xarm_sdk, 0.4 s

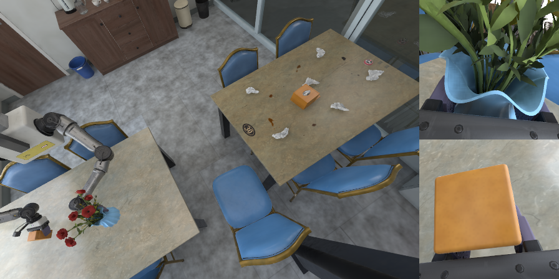R 570 -181 140, 72 -26 -64, -34 -94 0, 50. L 721 247 238, 81 58 -3, 58 -81 0, 68. Base. Camera 1135 883 1248, -42 12 -90, 52 85 -13
right.set_servo_cartesian([570.2, -181.0, 140.1, 179.9, -50.1, -19.8])
right.set_gripper_position(450)
left.set_servo_cartesian([721.4, 247.3, 237.7, 177.0, -88.2, 38.5])
left.set_gripper_position(617)
base.move(0.0, 0.0, 0.0)

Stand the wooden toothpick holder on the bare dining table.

right.set_servo_cartesian([567.4, -174.5, 116.7, 179.9, -50.1, -9.8])
right.set_gripper_position(361)
left.set_servo_cartesian([727.7, 163.3, 211.0, 178.4, -88.3, 19.4])
left.set_gripper_position(528)
